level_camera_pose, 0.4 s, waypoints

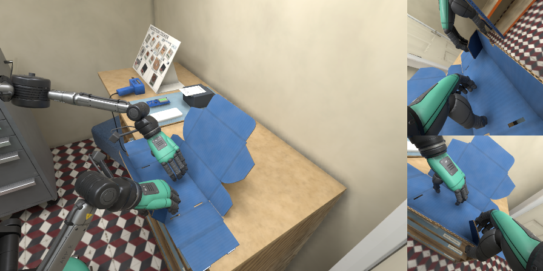R -89 510 335, 0 99 11, 83 -6 56, 46, tips 15 17 125, 21 81 125, 4 74 125, -12 75 121, -28 76 109. L -76 548 504, 24 96 15, -60 2 80, 70, tips 15 -4 124, 21 -89 125, 4 -89 126, -12 -90 122, -28 -92 108. Base. Camera 1366, 5 61 79, 100 -7 0
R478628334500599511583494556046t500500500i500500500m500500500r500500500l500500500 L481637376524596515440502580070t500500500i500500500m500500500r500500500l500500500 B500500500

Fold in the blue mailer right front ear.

R477628335500599511583494556014t502527493i500485498m500493498r500497500l500497500 L480641376523596514440502580055t508493501i500505501
